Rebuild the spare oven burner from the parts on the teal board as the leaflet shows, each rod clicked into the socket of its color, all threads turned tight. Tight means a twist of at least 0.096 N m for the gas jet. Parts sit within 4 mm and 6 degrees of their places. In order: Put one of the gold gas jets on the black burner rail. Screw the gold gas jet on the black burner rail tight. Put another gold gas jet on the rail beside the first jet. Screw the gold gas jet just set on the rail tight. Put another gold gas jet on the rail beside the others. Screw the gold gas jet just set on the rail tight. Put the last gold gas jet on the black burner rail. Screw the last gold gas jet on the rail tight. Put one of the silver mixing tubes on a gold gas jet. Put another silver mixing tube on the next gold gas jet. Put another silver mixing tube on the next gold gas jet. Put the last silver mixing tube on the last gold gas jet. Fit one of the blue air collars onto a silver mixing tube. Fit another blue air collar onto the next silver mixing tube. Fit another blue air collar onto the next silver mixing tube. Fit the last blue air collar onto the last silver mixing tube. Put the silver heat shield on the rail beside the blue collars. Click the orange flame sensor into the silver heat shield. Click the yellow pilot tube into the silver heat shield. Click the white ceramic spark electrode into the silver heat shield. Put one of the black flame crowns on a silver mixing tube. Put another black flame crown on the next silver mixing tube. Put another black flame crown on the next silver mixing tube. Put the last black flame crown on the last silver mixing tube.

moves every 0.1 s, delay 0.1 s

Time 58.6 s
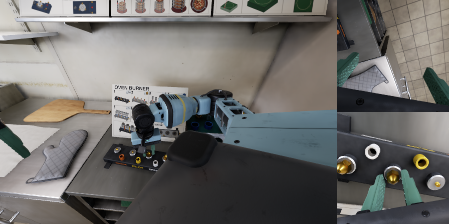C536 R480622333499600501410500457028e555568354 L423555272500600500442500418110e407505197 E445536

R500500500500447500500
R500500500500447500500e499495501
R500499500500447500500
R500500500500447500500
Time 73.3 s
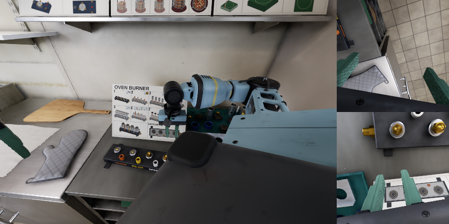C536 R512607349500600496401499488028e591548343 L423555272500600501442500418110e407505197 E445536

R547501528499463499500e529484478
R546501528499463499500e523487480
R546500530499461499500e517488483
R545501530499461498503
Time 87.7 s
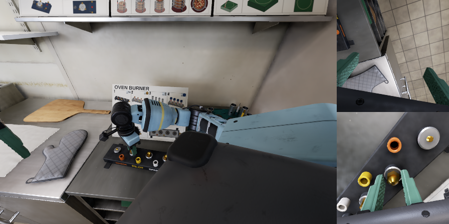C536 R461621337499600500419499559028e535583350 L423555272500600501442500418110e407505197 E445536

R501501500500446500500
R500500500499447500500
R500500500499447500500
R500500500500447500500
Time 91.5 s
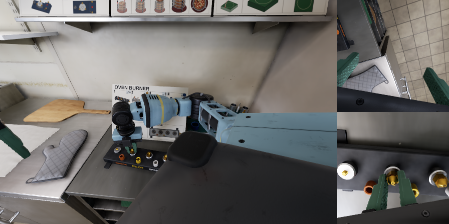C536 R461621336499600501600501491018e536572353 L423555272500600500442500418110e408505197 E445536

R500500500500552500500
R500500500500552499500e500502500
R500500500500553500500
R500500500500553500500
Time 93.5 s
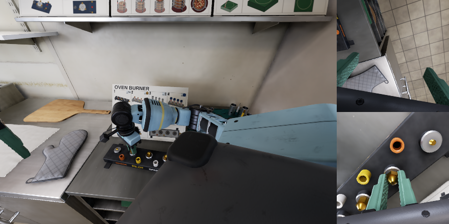C536 R461621337499600501441499580018e535585349 L423555272500600500442500418110e408505197 E445536

hold
hold
R500501500500496499500
R500501500500477500500
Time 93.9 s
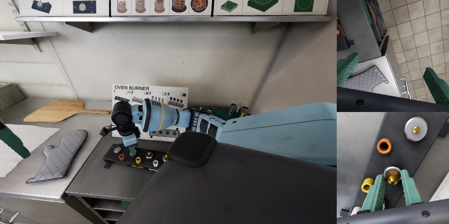C536 R461621337499600500455500590028e535586348 L423555272500600500442500418110e408505197 E445536

R500500500500458500500
R500499500500449500500e501490505
R500500500500447501500
R500500500500446501500
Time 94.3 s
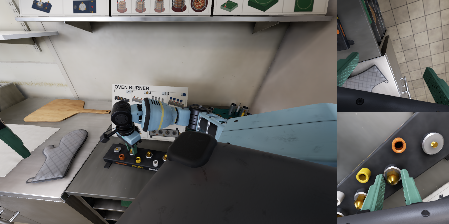C536 R461621337500600500411500546028e536582350 L423555272500600500442500418110e408505197 E445536

R500500500500447500500
R500500500500447500500
R500499500500447500500
R500500500500447500500e501491503
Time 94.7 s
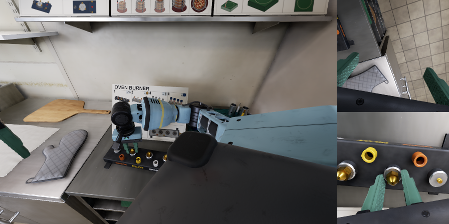C536 R461621336500600500405500468028e536580351 L423555272500600500442500418110e408505197 E445536

R500500500500447500500
R500500500500447500500
R500500500499447500500
R500499500499447500500
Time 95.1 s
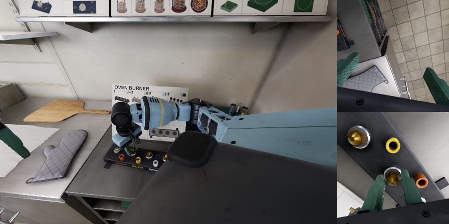C536 R461622336500600501457500410028e536577352 L423555272500600500442500418110e407505197 E445536

R500500500500447500500
R500500500500447501500e501492503
R500500500500447501500
R500500500500447500500
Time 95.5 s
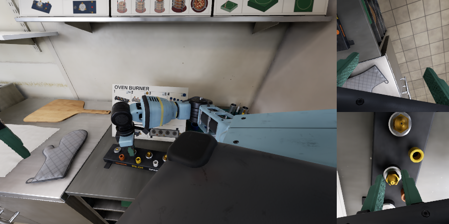C536 R461621336499600500536500407028e536574353 L423555272500600500442500418110e408505197 E445536

R500500500500447500500
R500500500500447500500
R500500500500447500500
R500499500500447501500
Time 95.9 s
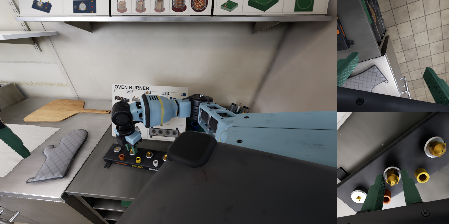C536 R461621336500600501592500461028e536573353 L423555272500600500442500418110e408505197 E445536

R500500500500447501500e501493502
R500500500500447500500
R500500500500447500500
R500500500500447500500
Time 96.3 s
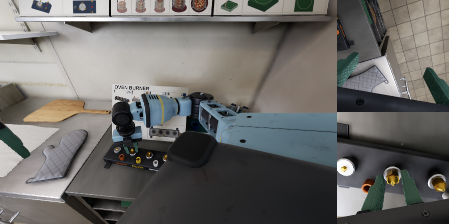C536 R461621336499600500592500540028e536570354 L423555272500600500442500418110e408505197 E445536

R500500500500451500500
R500500500500470500500
R500500500500489500500
hold
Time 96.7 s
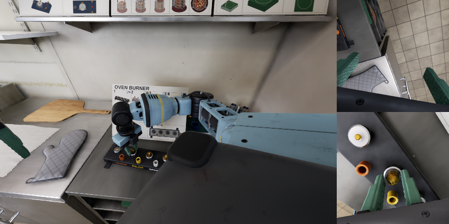C536 R461621336499600500556500583028e536570354 L423555272500600500442500418110e408505197 E445536

R500500500500500500472
hold
hold
hold
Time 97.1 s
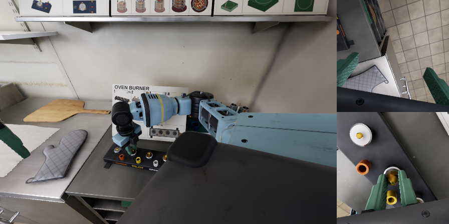C536 R461621336500600501555500583018e536570354 L423555272500600500442500418110e408505197 E445536

hold
hold
R500500500500523500500
R500500500500545500500e500501500
R500500500500552500500
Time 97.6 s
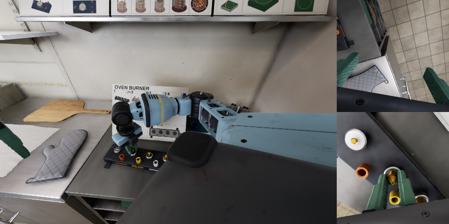C536 R461621336499600501580500560018e536570354 L424555272500600500442500418110e408505197 E445536

R500500500500553500500
R500500500500553500500
R500500500500553500500
R500500500500553500500e500502499
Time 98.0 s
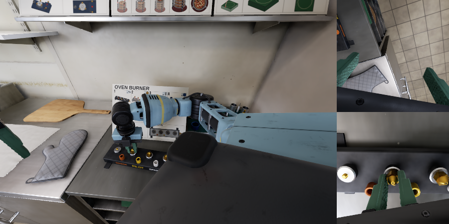C536 R461621336499600501599501485018e536572353 L424555272500600500442500418110e408505197 E445536

R500500500500553500500
R500500500500553500500
R500500500500553500500
R500500500500553500500
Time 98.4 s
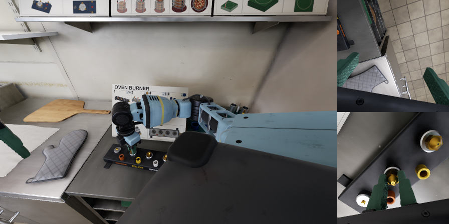C536 R461621336499600501558501418018e536574353 L423555272500600500442500418110e408505197 E445536

R500500500500553500500e499503499
R500500500500554499500
R500500500499554499500
R500500500500553500500
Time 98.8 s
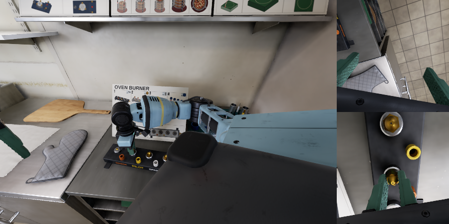C536 R461621336500600500481500402018e536576352 L423555272500600500442500418110e408505197 E445536

R500500500500553500500
R500500500500553500500
R500500500500553500500e500503499
R500500500500553500500
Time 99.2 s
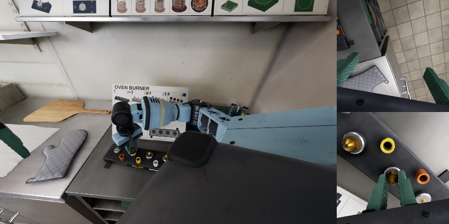C536 R461621336499600500416500446018e536579351 L423555272500600500442500418110e408505197 E445536

R500500500500553500500
R500500500500553500500
R500501500500553500500
R500501500500553500500
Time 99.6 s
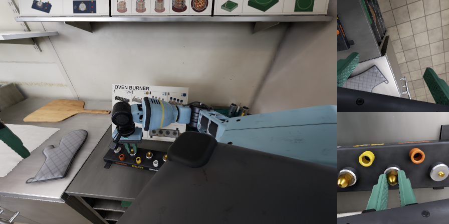C536 R461621336499600500403499523018e536582350 L423555272500600501442500418110e408505197 E445536

R500501500500553499500e499505498
R500501500500553499500
R500501500500550500510
R500501500500530500500
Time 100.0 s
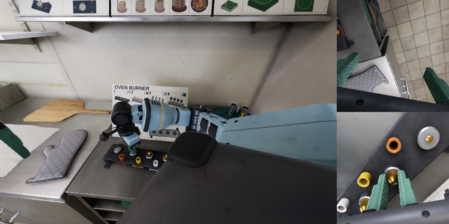C536 R461621337499600500448499585022e536585349 L423555272500600500442500418110e408505197 E445536

R500500500500510500500
R500499500500502500500
R500500500500497500500
R500500500500478500500
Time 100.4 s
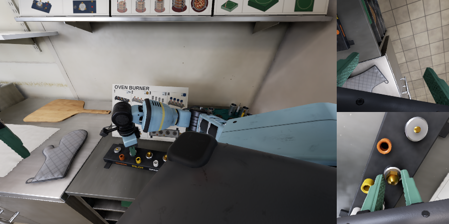C536 R461622336499600500454499589028e536585349 L424555272500600500442500418110e408505197 E445536

R500500500500459500500
R500500500500451500500
R500500500500450500500e501490504
R500499501500450500500
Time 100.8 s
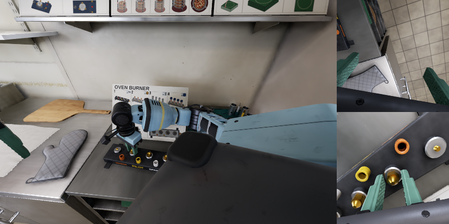C536 R461622336499600500408499540028e536582350 L423555272500600500442500418110e408505197 E445536

R500499501500450500500
R500501500499450500500
R500500500500450500500
R500500500500450500500
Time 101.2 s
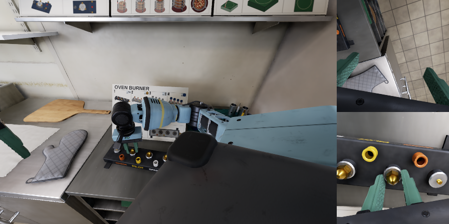C536 R461622337500600500406500466028e536580351 L423555272500600500442500418110e408505197 E445536

R500499500500450500500e500492503
R500500500500450500500
R500500500500450500500
R500500500500450500500
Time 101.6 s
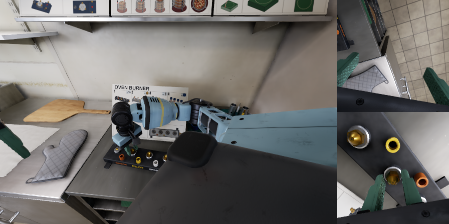C536 R461622337500600501455500410028e536577352 L423555272500600500442500418110e408505197 E445536

R500500500500450500500
R500500500500450500500
R500499500500450500500e501492502
R500500500499450500500
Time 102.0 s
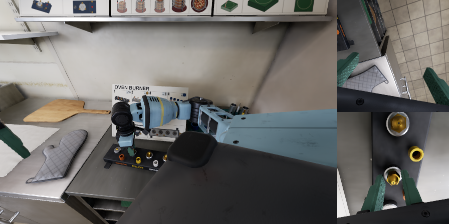C536 R461622337500600501530501404028e536575353 L423555272500600500442500418110e408505197 E445536

R500500500499450500500
R500500500500450500500
R500499500500450501500
R500500500500450501500
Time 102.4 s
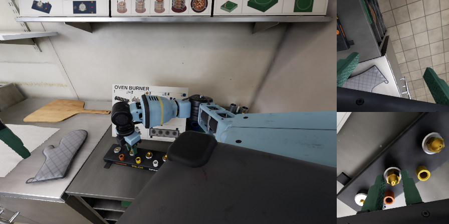C536 R461622337500600500587501451028e536573353 L423555272500600500442500418110e408505197 E445536

R500500500500453500500
R500499500500471500500
R500500500
R500500500500499500500e501495502
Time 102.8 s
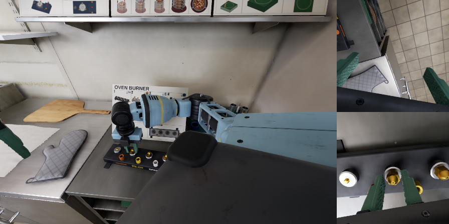C536 R461622337499600500600501494028e536572353 L423555272500600500442500418110e407505197 E445536

R500500500500500500472e500496501
R500500501
hold
hold
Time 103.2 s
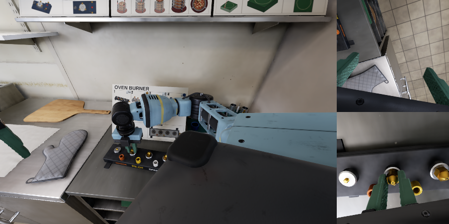C536 R461622337499600500600501494018e536571354 L423555272500600501442500418110e407505197 E445536

hold
hold
R500500500500522500500
R500500500500544500500
R500501500500551500500
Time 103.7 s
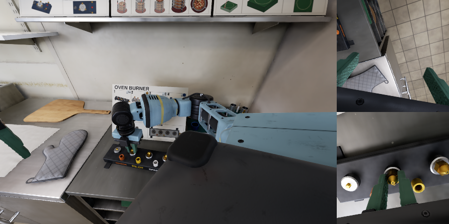C536 R461622337499600500593501462018e536572353 L423555272500600500442500418110e407505197 E445536

R500501500500551500500
R500501500500552500500
R500501500500552499500e499503500
R500501500500552499500
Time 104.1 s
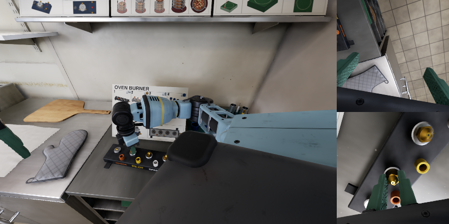C536 R461621337499600500539501408018e536574353 L423555272500600501442500418110e407505197 E445536

R500501500500552500500
R500501500500552500500
R500501500500551499500
R500501500500552500500
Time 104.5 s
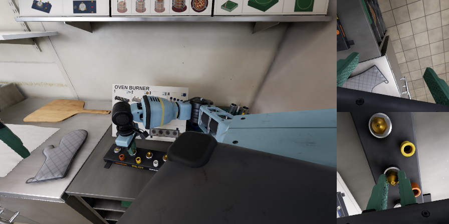C536 R461621336499600501462500407018e536577352 L424555272500600501442500418110e408505197 E445536

R500501500500552500500e500503498
R500501500500552500500
R500501501500550500500
R500501501500539500500
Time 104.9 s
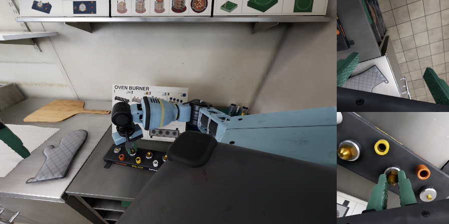C536 R461622337499600500408499460018e536579351 L423555272500600500442500418110e407505197 E445536

R500501501500527500500
R500501501500521500500
R500501501500520500500
R500501501500521500500
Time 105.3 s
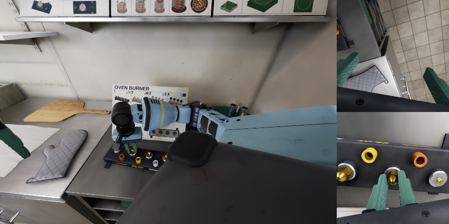C536 R461622337499600500400499496018e536581351 L423555272500600501442500418110e407505197 E445536

R500501501500520500500
R500501501500515500500e500499501
R500501501500510500500
R500500500500500500500
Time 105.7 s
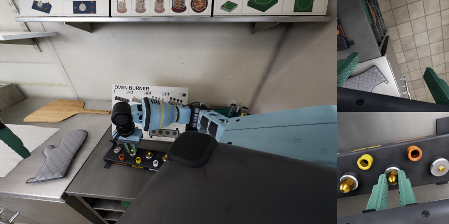C536 R461621337499600500402499518018e536581351 L423555272500600500442500418110e407505197 E445536

hold
hold
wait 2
R500500500500499500510
hold
